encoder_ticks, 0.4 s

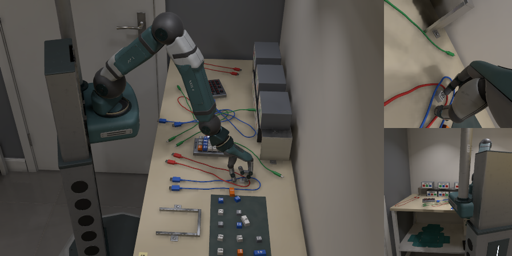R joints 37 37 125 -22 -28, 464 -302 20, -7 -30 -95, 97 -25 0, 15, tips 15 25 125, 15 67 126, 6 44 74. Torso joints 665. Base. Camera -10 -1475 1184, 19 78 -60, 97 -24 0
2463,2467,3469,1792,1725,15,15,25,125,15,67,126,6,44,74,665,0,0,2048

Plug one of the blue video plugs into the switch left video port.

2464,2473,3471,1785,1725,15,15,25,125,15,68,126,6,44,74,665,0,0,2048
